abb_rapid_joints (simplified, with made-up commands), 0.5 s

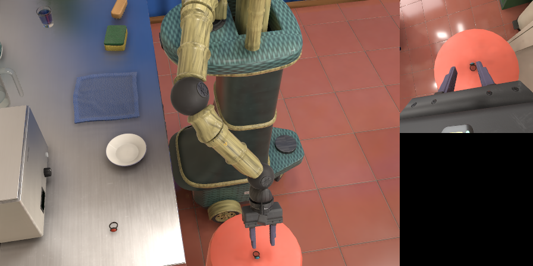R joints -71 94 43 82 -134 39 -80, -14 612 639, 1 50 -86, 100 -1 0, 46. Torso joints 702. Camera 254 1157 1910, -9 -61 -79, -99 16 -1
MoveAbsJ [-71.2,93.9,43.2,82.3,-133.7,39.1,-79.8], v10, fine, tool0;
g_MoveTo 46.0;
Set_torso [702.1];

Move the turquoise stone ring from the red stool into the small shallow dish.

MoveAbsJ [-72.5,100.5,40.8,73.0,-136.2,34.3,-80.2], v150, fine, tool0;
